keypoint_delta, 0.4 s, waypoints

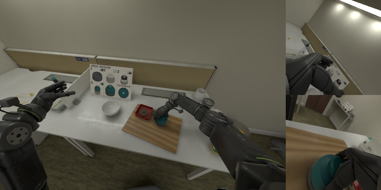R 140 662 433, 0 100 0, -95 0 -31, 81, tips 13 -14 102, 18 89 104, 4 86 105, -10 82 102, -24 83 89. L -299 260 311, 65 11 75, 75 -4 -65, 81, tips 13 10 103, 18 -89 104, 3 -89 105, -11 -90 102, -24 -88 86. Base. Camera 719, 0 69 72, 100 0 0

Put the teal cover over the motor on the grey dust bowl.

R500505501496498442510501555t499539503i499480504m500488501r500496501l500500500 L500500501500500499500500499 B500500500
